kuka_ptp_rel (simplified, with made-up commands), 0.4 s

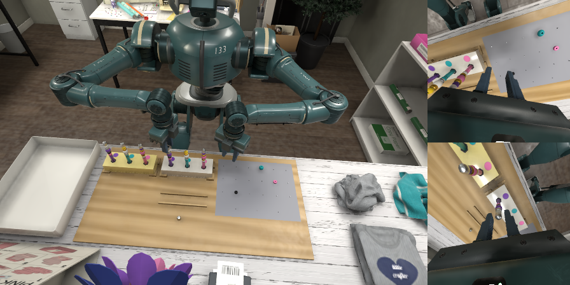R joints 87 37 -85 121 -90 94 -166, 359 -104 967, 0 0 -100, -94 33 0, 25. L joints 85 41 -88 122 -94 91 -126, 361 121 942, 0 -1 -100, 47 88 -1, 32. Torso joints 392. Base. Camera 886 74 1647, -64 -2 -77, -6 100 3

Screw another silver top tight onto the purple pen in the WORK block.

R: PTP_REL {A1 -0.01, A2 0.00, A3 -0.01, A4 0.00, A5 0.01, A6 -0.01, A7 -0.16}
R: GRIP(9.0)
